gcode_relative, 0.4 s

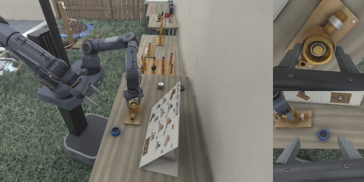R 395 -256 1116, 58 21 -79, 33 -94 0, 74. L 517 -66 935, 0 0 -100, -65 -76 0, 68. Base. Camera 812 -721 1673, -29 70 -66, 93 37 -1

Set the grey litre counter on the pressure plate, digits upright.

T1 G91 G1 X-0.2 Y-0.4 Z0.0
T2 G91 G1 X9.1 Y29.9 Z50.5 A0.1 B0.1 C13.6 S59.1
